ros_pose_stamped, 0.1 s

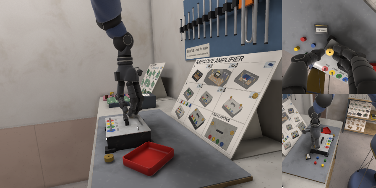R 677 13 85, 0 0 -100, 25 -97 -1, 23, tips 0 -24 177, 15 22 178, -15 22 178. Base. Camera 419 -614 252, 45 88 -16, 88 -46 -7
pose: {position: {x: 0.6774, y: 0.0131, z: 0.0847}, orientation: {x: -0.992, y: -0.126, z: 0.002, w: 0.003}}
gripper: {position: 0.0233}
thumb: {thumb_x: 0.0000, thumb_y: -0.0236, thumb_z: 0.1770}
index: {index_x: 0.0152, index_y: 0.0220, index_z: 0.1780}
middle: {middle_x: -0.0152, middle_y: 0.0224, middle_z: 0.1782}
base: {forward: 0.0000, left: 0.0000, turn_left: 0.000}

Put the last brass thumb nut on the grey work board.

pose: {position: {x: 0.6791, y: 0.0138, z: 0.0847}, orientation: {x: -0.997, y: 0.082, z: 0.001, w: 0.003}}
gripper: {position: 0.0230}
thumb: {thumb_x: 0.0000, thumb_y: -0.0230, thumb_z: 0.1770}
index: {index_x: 0.0152, index_y: 0.0219, index_z: 0.1780}
middle: {middle_x: -0.0152, middle_y: 0.0221, middle_z: 0.1781}
